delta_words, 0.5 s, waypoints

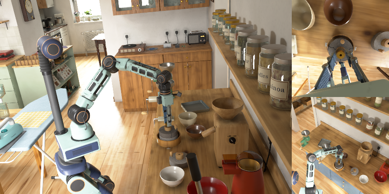R 50 795 1538, 0 100 0, 31 0 -95, 38. Base. Camera 929, -4 38 93, 99 10 0

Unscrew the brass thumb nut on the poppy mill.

R near 1 cw 64
